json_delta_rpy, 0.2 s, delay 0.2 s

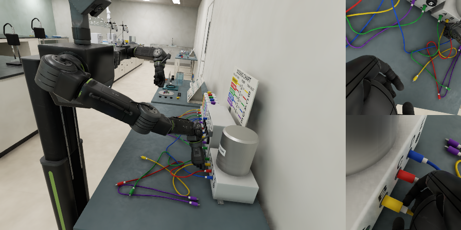R 624 -8 36, 40 34 -85, -1 -93 -37, 10, tips 14 22 90, 15 54 91, 6 37 61, -8 35 52, -18 33 49. L 329 248 365, -26 -91 -31, -43 -18 88, 11, tips 14 -23 91, 14 -56 92, 6 -37 62, -9 -33 55, -18 -33 50. Base. Camera 456 -748 628, -2 91 -41, 99 6 9

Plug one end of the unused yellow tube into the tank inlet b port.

{"right": {"position": {"x": -2.5, "y": 0.2, "z": 0.8}, "grip": 0.17}, "left": {"grip": 0.15}, "base": {"forward": -0.4, "left": 0.1, "turn_left": 0.0}}
